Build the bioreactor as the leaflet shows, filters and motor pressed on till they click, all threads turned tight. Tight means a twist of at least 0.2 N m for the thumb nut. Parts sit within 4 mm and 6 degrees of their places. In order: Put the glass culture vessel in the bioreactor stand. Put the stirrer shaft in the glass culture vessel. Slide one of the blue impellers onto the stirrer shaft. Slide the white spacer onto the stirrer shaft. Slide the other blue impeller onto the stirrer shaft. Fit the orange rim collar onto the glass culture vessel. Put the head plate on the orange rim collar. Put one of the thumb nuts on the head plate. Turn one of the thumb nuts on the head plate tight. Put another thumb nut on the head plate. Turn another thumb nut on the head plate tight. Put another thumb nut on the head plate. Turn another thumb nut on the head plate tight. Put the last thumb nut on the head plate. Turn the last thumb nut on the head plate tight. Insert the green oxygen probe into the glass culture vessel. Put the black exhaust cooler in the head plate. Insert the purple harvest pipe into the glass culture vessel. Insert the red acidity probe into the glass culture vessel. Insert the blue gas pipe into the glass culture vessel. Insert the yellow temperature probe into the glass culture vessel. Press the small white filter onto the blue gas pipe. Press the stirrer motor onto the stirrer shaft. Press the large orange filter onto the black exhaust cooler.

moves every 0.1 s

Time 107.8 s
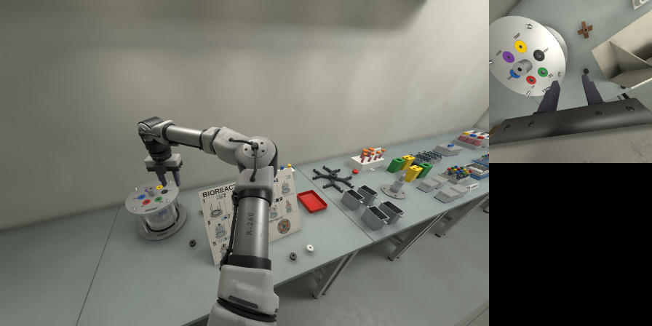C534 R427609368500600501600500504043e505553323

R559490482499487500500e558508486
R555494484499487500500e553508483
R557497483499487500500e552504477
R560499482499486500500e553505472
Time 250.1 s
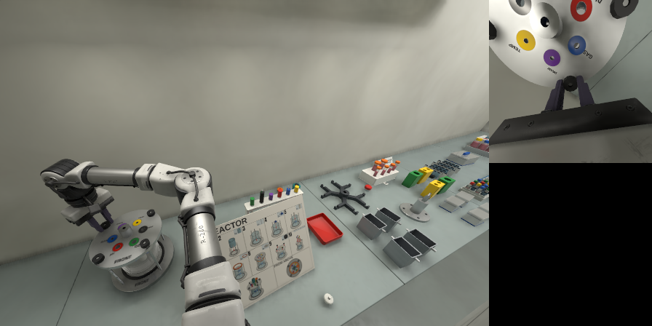C534 R372628336500600500465500406025e462577326

R500500500500518500500
R500500500500534500500
R500500500500548500500
R500500500501555500500
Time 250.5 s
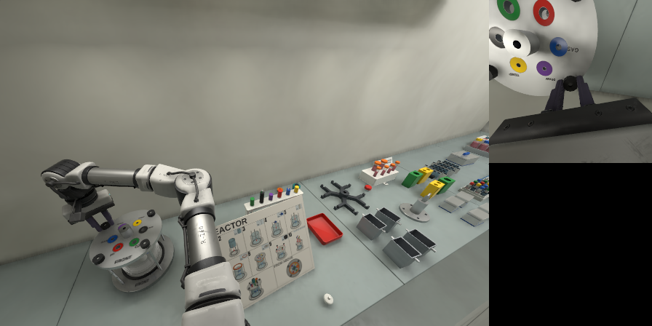C534 R372629336500600500420500440025e461578326

R500500500501556500500
R500500500501556500500
R500500500500556500500
R500500500500556500500
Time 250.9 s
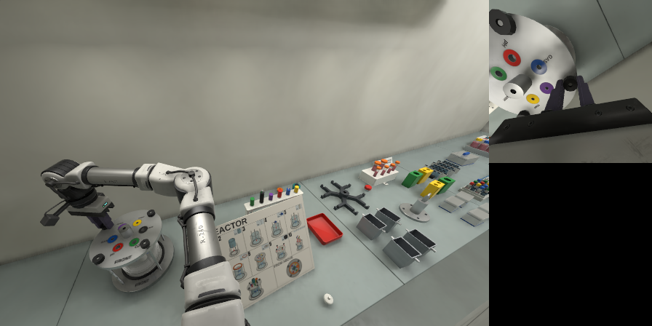C534 R372629336500600500402500518025e461577326

R500500500501557500500
R500500500501557500500
R500500500501556500500
R500500500501556500500
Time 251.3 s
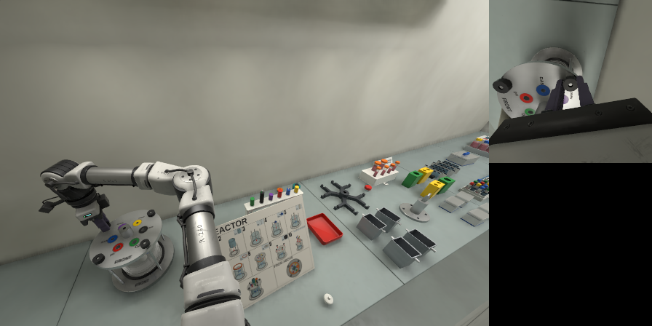C534 R372629336500600500448500585025e461575326

R500500500501556501500
R500500500501556501500
R500500500501557500500
R500500500501557500500
